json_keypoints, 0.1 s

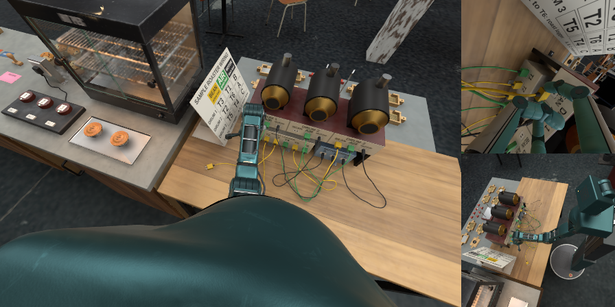R 623 98 150, 67 1 -74, 74 -3 67, 31, tips 0 30 106, 18 10 151, -18 10 150. Base. Head 19 60. Camera 92 22 852, 47 16 -87, 33 -94 0
{"arm": {"points": [542.6, 96.9, 238.8, 604.1, 98.4, 132.7, 641.8, 97.0, 166.6], "thumb": [0.0, 29.7, 106.4], "index": [17.9, 10.3, 150.5], "middle": [-17.9, 10.3, 149.7]}, "base": [0.0, 0.0, 0.000], "head": [0.334, 1.052]}

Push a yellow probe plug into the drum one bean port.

{"arm": {"points": [554.2, 96.3, 238.5, 621.5, 98.1, 137.5, 648.0, 97.1, 161.5], "thumb": [0.0, 29.7, 105.5], "index": [1.9, 1.4, 141.6], "middle": [-2.3, 1.6, 141.0]}}
